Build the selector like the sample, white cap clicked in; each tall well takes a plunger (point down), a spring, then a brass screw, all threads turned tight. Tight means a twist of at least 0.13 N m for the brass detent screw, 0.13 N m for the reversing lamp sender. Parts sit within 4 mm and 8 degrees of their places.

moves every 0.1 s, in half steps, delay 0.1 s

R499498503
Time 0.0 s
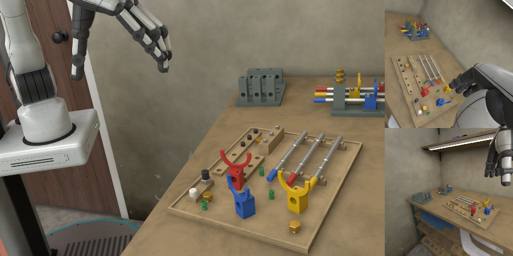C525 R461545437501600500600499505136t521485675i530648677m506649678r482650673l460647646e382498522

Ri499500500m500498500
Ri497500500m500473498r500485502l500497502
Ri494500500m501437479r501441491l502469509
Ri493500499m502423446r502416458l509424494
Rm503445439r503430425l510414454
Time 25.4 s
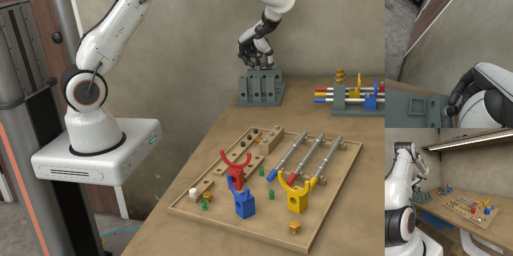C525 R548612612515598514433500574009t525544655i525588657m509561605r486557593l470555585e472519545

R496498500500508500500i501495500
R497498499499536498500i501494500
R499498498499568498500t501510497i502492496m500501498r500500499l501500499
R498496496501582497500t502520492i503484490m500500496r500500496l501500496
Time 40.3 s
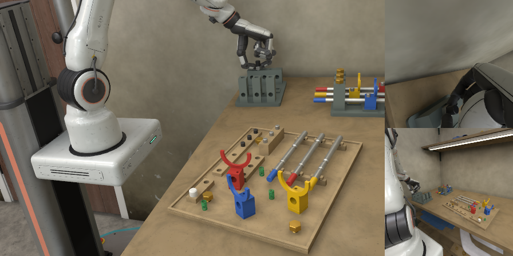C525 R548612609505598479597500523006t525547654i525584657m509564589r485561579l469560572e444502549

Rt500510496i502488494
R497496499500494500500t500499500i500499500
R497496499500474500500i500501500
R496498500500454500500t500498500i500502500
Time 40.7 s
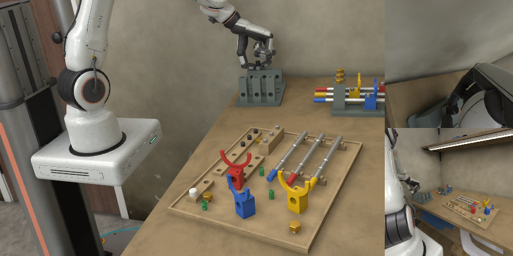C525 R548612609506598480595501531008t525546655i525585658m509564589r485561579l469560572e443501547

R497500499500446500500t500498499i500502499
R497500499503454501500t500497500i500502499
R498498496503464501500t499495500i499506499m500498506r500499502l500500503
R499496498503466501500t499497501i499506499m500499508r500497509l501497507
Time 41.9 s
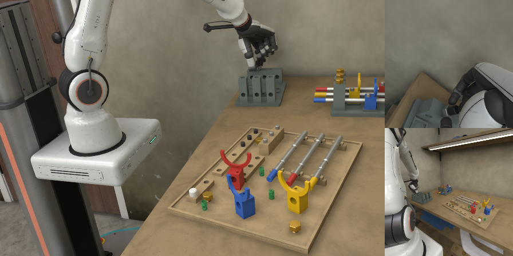C525 R549612610519598490540501591015t524541655i524592656m509562605r487556592l470556584e446500540

R497498499503454503500
R498498501503444503500
R500498500503436503500
R499500498502428504500
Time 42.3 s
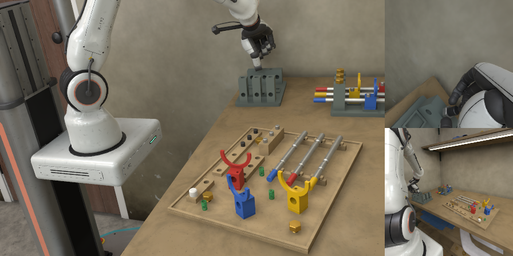C525 R549612611522598500500500600015t524541655i524592656m509562605r486557594l470556584e454504540

R499500498502422504500
R497500499500420504500
R497500499500424504500
R499500498500444504500
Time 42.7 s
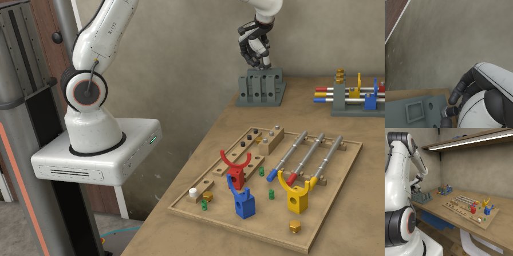C525 R548612612518598512444500583015t524541655i524592656m509562605r486557594l470556584e468514544

R499502498500468504500
R497500499499484503500
hold
hold
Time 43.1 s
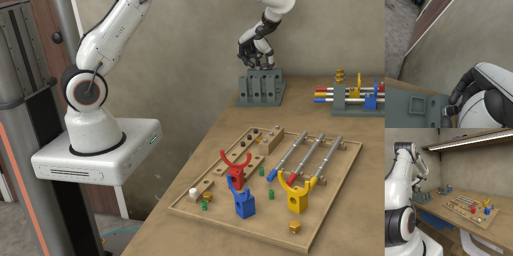C525 R548612612515598515431500573015t524541655i524592656m509562605r486557594l470556584e472519546

hold
R499498498500502500500t500503500i500497500
Rt500505500i501495500
R497496499500502500500
R497496499i501495500
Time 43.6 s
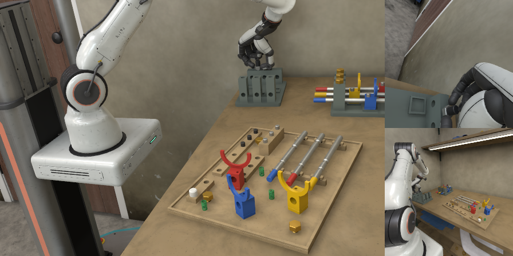C525 R548612612515598514432500573010t524544655i525589657m509562605r486557594l470556584e472519545

R497498499500502500500t500497499i500495500
R497498499500508500500i500495500
R497498499500538500500i500495500
R499498498499568498500t501506499i501496498m500500499r500500499
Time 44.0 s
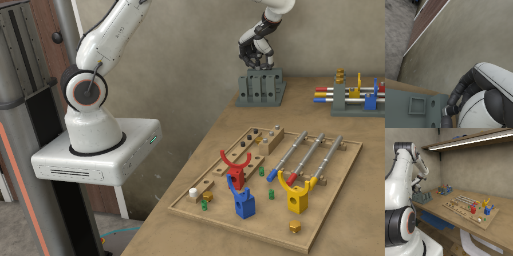C525 R548612612515598513437500578010t524542654i525585657m509562605r486557594l470556584e470516544

R498496496501582497500t501516495i502488493m500500496r500501496l500500497
R498498496501584497500t503524490i504480488m500500495r500500496l501500496
R497496495500578496500t503525489i505478487m500500495r500500496l501501496
R496496495500570496500t503525489i505477486m500500495r500500496l501501496
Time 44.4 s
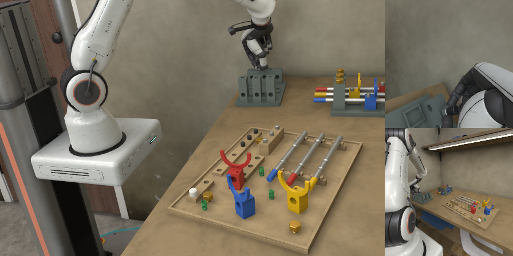C525 R549612611519598501494500600006t525546654i525584657m509562601r486557590l470556581e456505540

R496498495500562496500i505476485m500500496r500501496
R497498497498550496500m500500496r500501496l500501497
R497498497498544496500t501523489m500500496r500501496l500501497
R495498498498540496500
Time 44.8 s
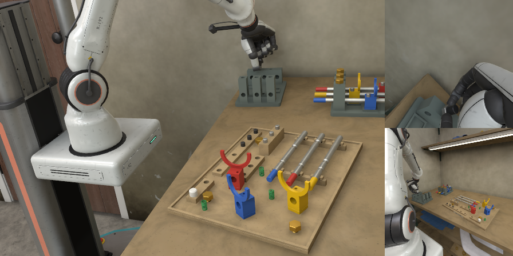C525 R549612610518598492541500591005t526547654i526584657m509562595r486558584l469558576e447501540

R495498498499534498500m500500496r500501496l500501497
R495498498497530499500
R497498499497530499500m500501497r500502497l500501497
R496498500499530498500
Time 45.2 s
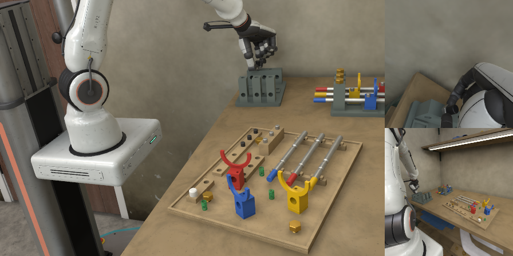C525 R549612610516598488560500580005t526547654i526584657m509562591r486558581l469559574e444500541

R496498500499528498500m500502498r499502499
R496498500497530499500
R497498499497532499500
R497498499497534499500
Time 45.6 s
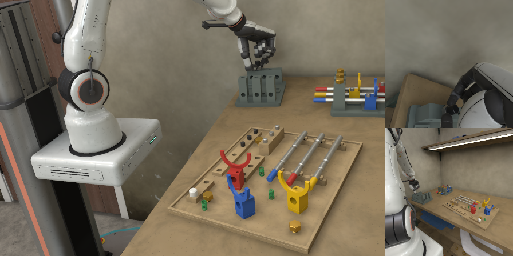C525 R549612610513598485577500564006t526547654i526584657m509564589r486560580l469559572e443500542

R497498499498538501500
R497498499498548501500
R497496499497556499500
R500496500497542497500
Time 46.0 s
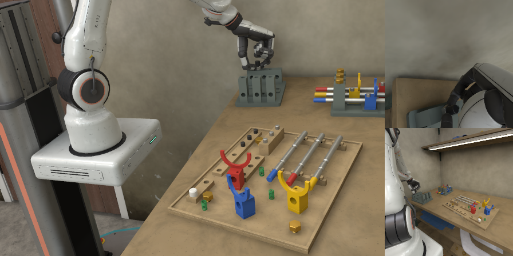C525 R548613609507598482593500535006t526547654i526584657m509564589r485560580l469559572e443501547

R500496500497518499500
hold
hold
Rt500518491i503479488m500500499r500502498
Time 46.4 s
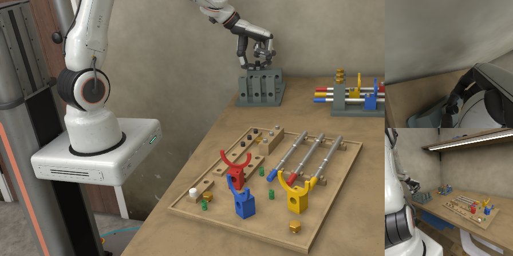C525 R548613609505598481597500522006t526547654i526584657m509564589r485560580l469559572e444502548

Rt499514494i502483491m500501497r500502497l500501498
Rt499507497i499491495m500500499r500500499l500501499
R498498501498498501500t501500500i497499499m500500501r500499501l500500501
R499496498498496501500i500501500
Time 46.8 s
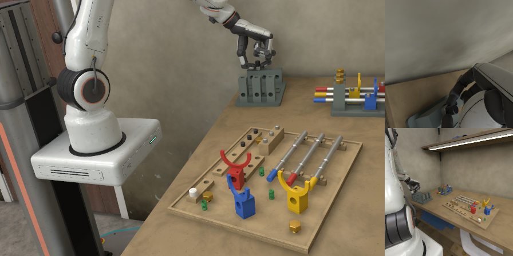C525 R548612609505598480597500523007t524546655i526584657m509564587r486561578l468560571e444502549

R497496499500494500500t501499500i500502500
R497496499500488500500t500499499i499502499
R499496498500480500500t501498499i500503499
R499498498501472502500t500494499i499507499m500498506r500498505l500499502
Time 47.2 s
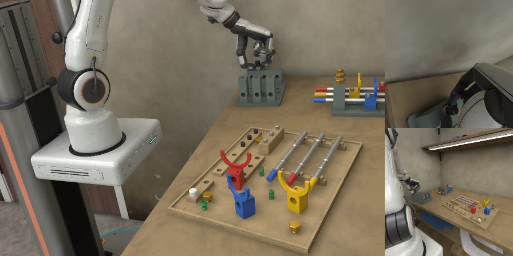C525 R548612609506598480595500530010t525544654i526587657m509564588r486561579l468560572e443501547

R497500497501464502500t499496501i499505500m500499508l502496505
R497498499503460501500t499499501i499503500m500499508r500496506l502497509
R499498498503460501500m500500509r500499508l501499505
R499498498503464501500m500499508r500499506l500500502
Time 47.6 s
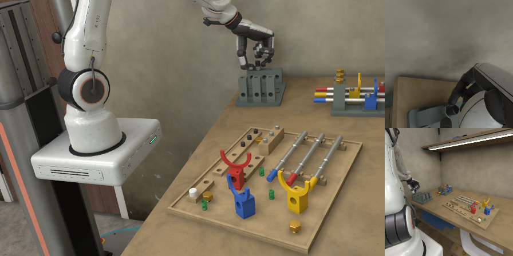C525 R548612610511598482583501555016t525541655i525592657m509563597r486557586l469556579e442500543

R499498498503468501500m500499507r500501505l500500502
R499498498503470501500m500500503r500500503
R498500496503472501500m500500502r500500503l501500502
R498500496501472502500l501500502
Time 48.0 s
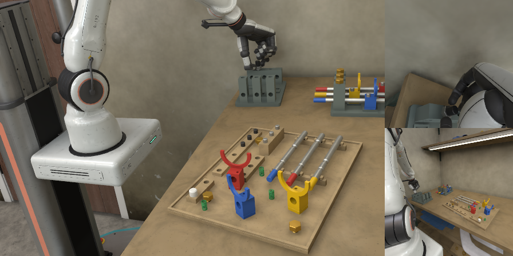C525 R549612610515598485567501574014t525541655i525592657m509562605r486557592l469556582e443499541

R499500498501472502500
R498500501503468501500l500499502
R497498499503466501500
R497498499503466501500
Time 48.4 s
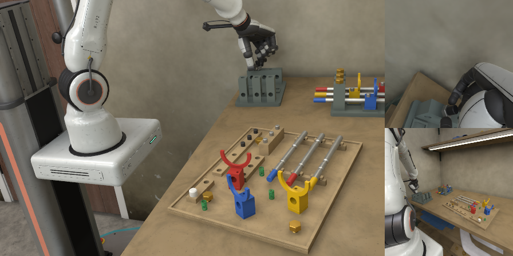C525 R549612610519598489548501588014t525541655i525592657m509562605r486557594l469556584e446500540

R499498498501458502500
R498500501502450504500
R498498501502446504500
R497500499502438504500
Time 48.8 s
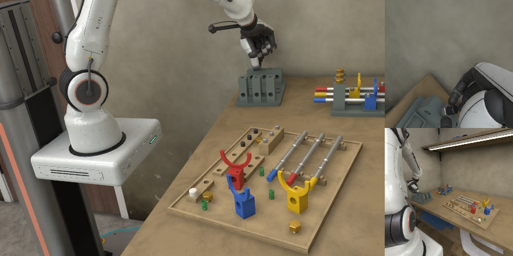C525 R549612611521598496516501599014t525541655i525592657m509562605r486557594l469555584e452503540

R497500499502424504500
R497500499502414504500
R497500499500412504500
R499500498500430504500l501500500
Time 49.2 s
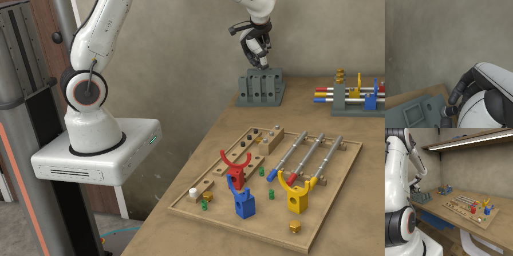C525 R548612612521597509457501590014t525541655i525592657m509562606r486557594l469555584e466513543

R499502498500454504500
R497502497498476505500
hold
R496500500499500503500
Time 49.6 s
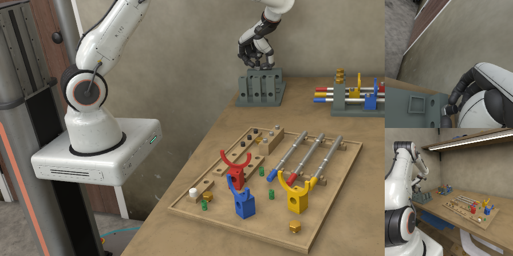C525 R548612612516598514432500573014t525541655i525592657m509562606r486557594l470555584e472519545

R497498499
Ri500499500
Rt499505500i500495500
hold
R496498500500502500500t500504500i501494500
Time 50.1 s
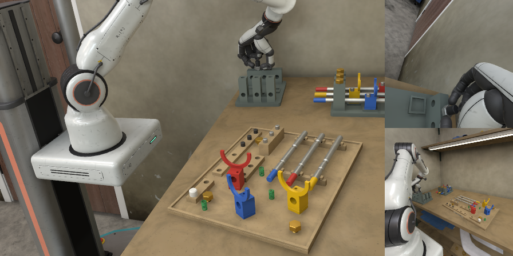C525 R548612612515598514432500573011t524544655i525590657m509562605r486557594l470555584e473519546

Rt501498500i501494500
R496496500500502500500t500497500i500494500
Rt501499499i500499499
R499498498499524498500t501511496i502492495m500500497r500500497l500500498
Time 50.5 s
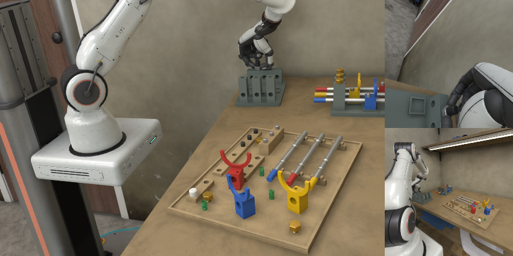C525 R548612612515598514433500574009t524543655i525584658m509562605r486557594l470555584e472519545

R499498498499558498500t502520491i503483489m500499495r500500496l501500496
R499496498501580497500t503524489i504478487r500500496
R497496497501584497500m500500495r500500496l501501496
R497496497501580497500t502523490i505477487m500500495r500500496l501501496
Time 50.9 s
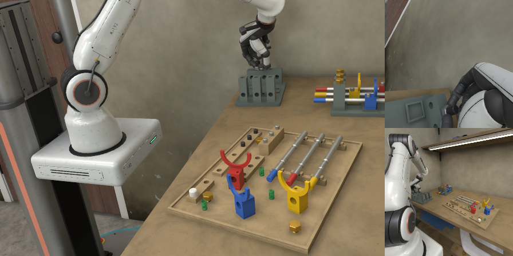C525 R549612612519598505472500596005t525546654i526584656m509561601r486557590l470555581e460508541

R494496496501572497500t502523489r500500496
R494496496500566496500m500500496r500501496l500501497
R495498498498556496500i505476486m500500496r500501496l500501497
R495498498498544496500
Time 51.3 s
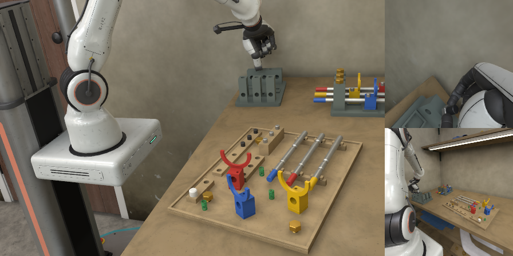C525 R549612611519598495526500597004t525547654i525584657m509561595r486557585l470557576e449502540

R495498498498540496500m500501496r499501497l500501497
R495498498499536498500
R496496500499532498500i505476485r499502498l500501498
R496496500497532499500m500502498r500502498l500501499
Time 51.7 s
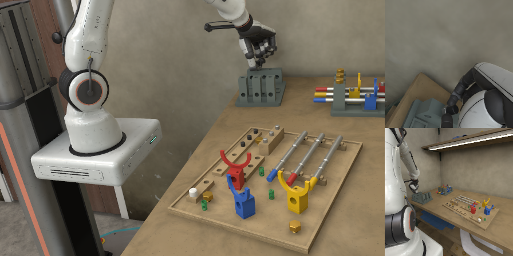C525 R549612610516598490553500585005t525547654i525584657m509562590r486558581l469558573e445500540

R496496500497530499500
R497496499499528498500r500502499
R497496499499528498500
R497496499497532499500
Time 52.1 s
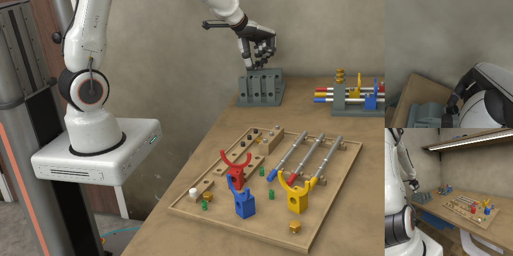C525 R549612610514598486571500570006t525547654i525584657m509564589r486561580l469559572e443500542

R497496499497534499500
R497496499497536499500
R497496499497544499500
R497496499497554499500
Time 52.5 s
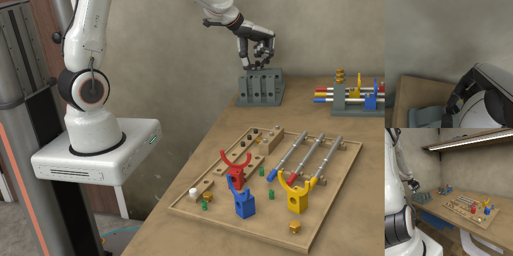C525 R548613609509598483587501549006t526547654i525584657m509564589r486561580l469559572e443500545

R498494501498550496500
R500494500497528497500
R500494500497508499500
hold
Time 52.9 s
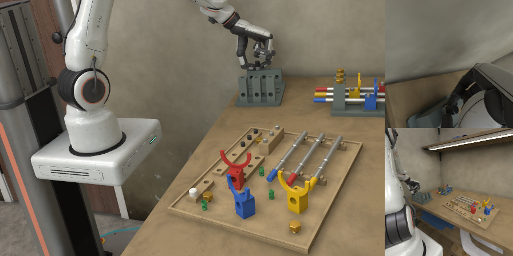C525 R548613609504598480597500522006t525547654i526584657m509564589r486561580l469559572e444502549

hold
hold
Rt501520491i504478487
R498494501500498500500t500509496i502489495
R498494501500494500500t500499500i499500500
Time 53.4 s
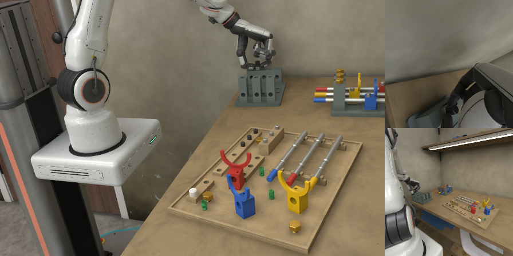C525 R548612609505598480597500523006t525547654i528584657m509564589r486561580l469559572e444502549

R498496501501490502500i498501500
R497496499501484502500t501498500i499502500
R497496499500476500500t501498499i500502499
R499496498500468500500t500496500i499504499
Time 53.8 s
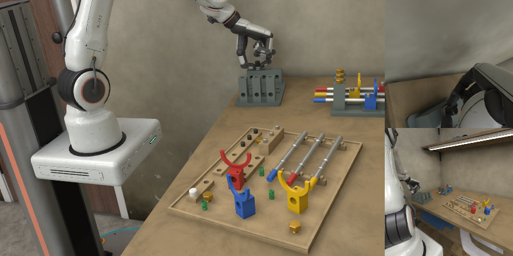C525 R548612610507598480594500533009t525544654i525586658m509564589r486561580l469559572e443501547

R498498496501462502500t499496500i499507499m500498507r500497504l501498505
R497500497503460501500t499498501i499505500m500497510r500495506l500498505
R499500498503462501500t499500500m500498512r500498509l501497508
R499498498503466501500m500500509r500499505
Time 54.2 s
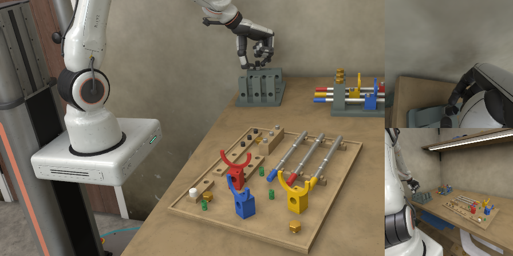C525 R548612610512598482581501558015t525541655i524592657m509561597r486557585l469557577e442500543

R499500498501470502500m500501506r500499504l500500504
R498500496501472502500r500500503l500500503
R499500498503470501500r500500503
R497500499503470501500r500500503l501500502
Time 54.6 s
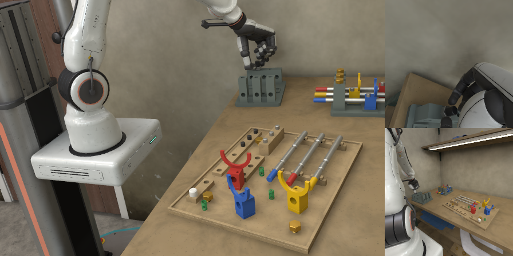C525 R549612610516598485565501576014t524541654i524592657m509562604r486557591l469556582e443499541

R497500497501470502500m499500501r500500503l501500502
R497500499501468502500
R499500498503466503500m500500501
R497500499503464503500
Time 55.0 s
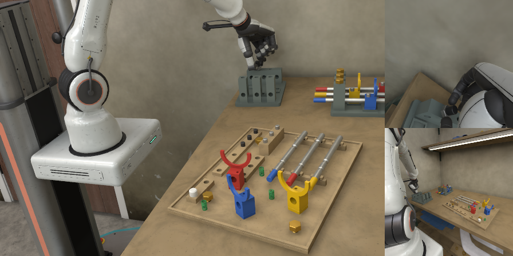C525 R549612610519598489545501589014t524541654i524592657m509562605r486557594l470556585e446500540

R497500499502454504500
R498500501501448502500
R498500501503444503500
R497500499502430504500
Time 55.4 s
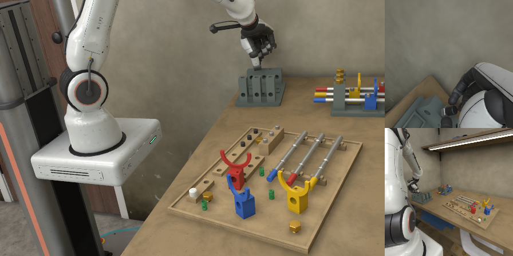C525 R549612611522598497510501599014t524541654i524592657m509562605r486557594l470556585e453503540

R497500499502418504500
R497500499500414504500
R497500497500418504500
R498502496500442504500
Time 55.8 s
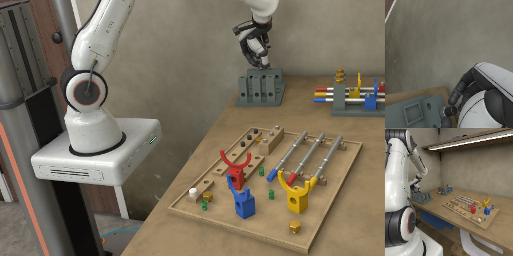C525 R548611612520597511450501587014t524541654i524592657m509562605r486557594l470556585e468514544

R498504496498468505500
R497502499498486505500
hold
hold
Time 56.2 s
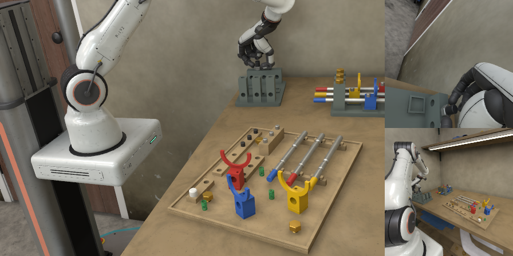C525 R548612612515598515432500573014t524541654i524592657m509562605r486557594l470556585e473519545

hold
Rt500503500i500496499
R495500498t500505500i501494499
R495500498500502500500i501495500
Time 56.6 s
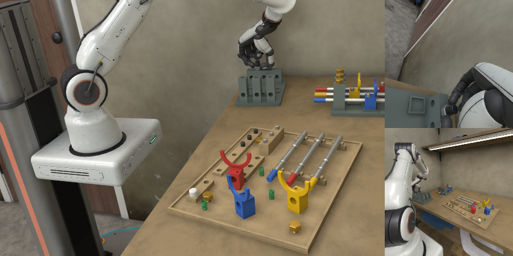C525 R548612612515598514432500573010t524544654i525589656m509562605r486557594l470556585e473519546

Ri501495500
R497498499500502500500t500497500i500495500
R497498499500508500500i500495500
R497498499499538498500t501504498i501496498m500500499r500500499l500500499
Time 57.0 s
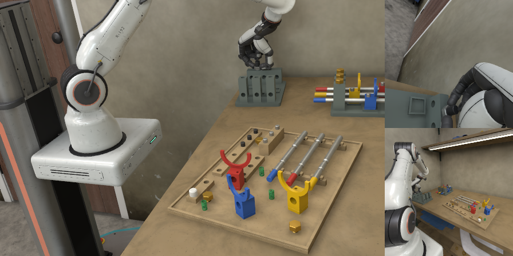C525 R548612612515598514434499576009t524543654i525584657m509562605r486557594l470556585e472518545

R499498498499568498500t502514495i502489494m500500496r500500496l500500496
R498498496501582497500t503522491i504482489m500499495l501500496
R498498496501584497500t503524489i504479487m500500495r500500496l501501496
R496496495500578496500t503525489i504477487m500500495r500500496l501501496
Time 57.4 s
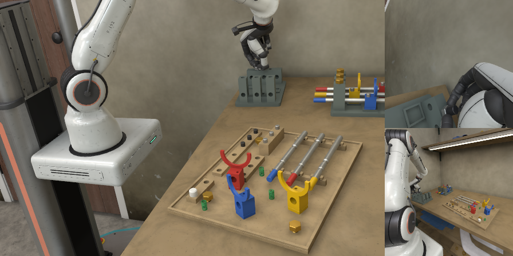C525 R549612612519598503486500599005t525546654i528584656m509561600r486557590l470556581e459507541

R494498496500570496500m500500496r500500496
R494498496498562496500i503476486m500500496r500501496l500501497
R495498498498550496500t502523489m500500496r500501496l500501497
R495500498498542496500m500500496r499501496l500501497
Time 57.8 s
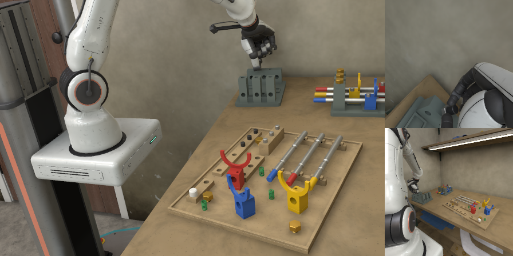C525 R549612610518598493533500594004t525547654i527584657m509562595r487557585l470558576e448501540

R495500498499540498500i504475485m500500496r499501496l500501497
R495500498499536498500
R496500500499530498500m500501497r500502498l500501498
R497498499499528498500
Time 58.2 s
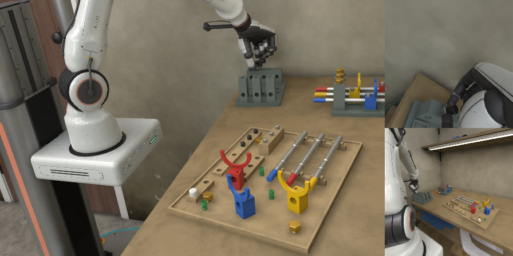C525 R548612610516598489558500582004t525547654i525584657m509562591r486558581l469559573e445500541

R496498500497530499500m500502498r500502499
R496498500497530499500
R496498500499530498500i505476485r499502499
R497498499499530498500
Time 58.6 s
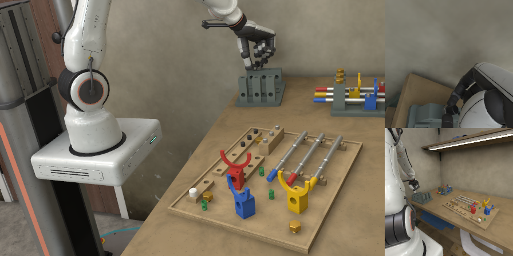C525 R548612610513598485575500566005t525548654i525584657m509564589r486560580l469559573e443499542

R497498499497532499500
R497498499497538499500
R497498499497548499500t502522489i505475484
R497498499497554499500
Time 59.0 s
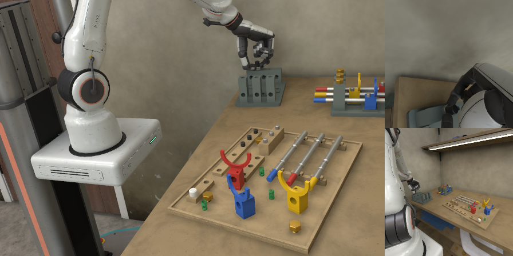C525 R548612609507598482591501541005t525548654i525584657m509564589r485561580l469559572e443500545

R499498498497544497500
R500496500497520497500
hold
hold
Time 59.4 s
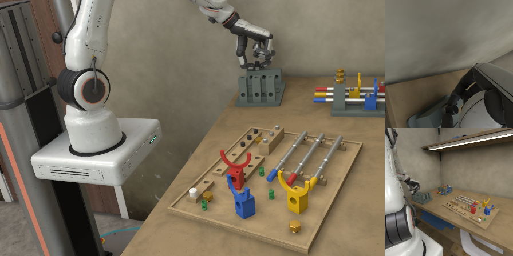C525 R547613609504598480597500522005t525547654i525584657m509564589r485561580l469559572e444502549

hold
Rt501517492i504481488
R499496498500498500500t500506498i501493497
R499496498500494500500t500499500i500501500
R499496498500492500500t500498500
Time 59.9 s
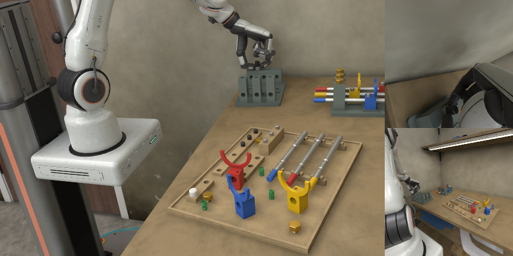C525 R548612609505598480597500525007t525546654i525585658m509564589r485561580l469559572e443502548

R497496499500484500500t500498500i500502500
R497498499500476500500t500498500i500502500
R499498498500468500500t500495500i499507499m500499503r500499502l500499502
R499498498501462502500t500496500m500499508r500500505l500500504
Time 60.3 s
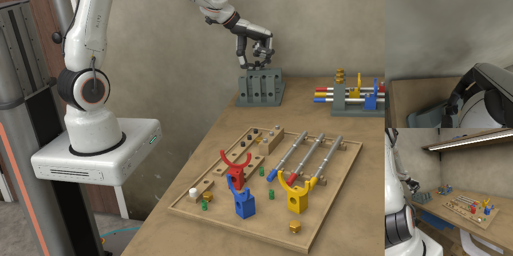C525 R548612610509598480591500541012t525543654i525588657m509564589r485561580l469559573e443500546

R497498499501458502500t500498500m500499508r500498505l500499505
R499498498503462501500i500501500m500500509r501495506l502497507
R499498498503466501500m500500508r500497506l501497506
R498500496503470501500i500499500m500499507r500498505l501499505
